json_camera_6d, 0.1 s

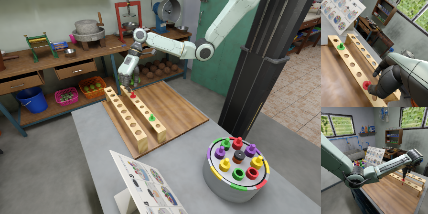R -155 -110 884, 2 76 65, -57 54 -62, 16, tips 19 31 148, 20 81 150, 8 52 90, -13 48 80. Camera 648, 0 -76 -65
{"arm": {"position": [-0.155, -0.110, 0.884], "rotation": [0.818, 0.357, -0.451, -0.575, 0.539, -0.616], "gripper": 0.016, "thumb": [0.019, 0.031, 0.148], "index": [0.020, 0.081, 0.150], "middle": [0.008, 0.052, 0.090], "ring": [-0.013, 0.048, 0.080]}}

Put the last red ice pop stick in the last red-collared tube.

{"arm": {"position": [-0.156, -0.104, 0.890], "rotation": [0.817, 0.367, -0.445, -0.577, 0.536, -0.616], "gripper": 0.016, "thumb": [0.020, 0.032, 0.148], "index": [0.020, 0.079, 0.150], "middle": [0.008, 0.052, 0.090], "ring": [-0.013, 0.048, 0.080]}}
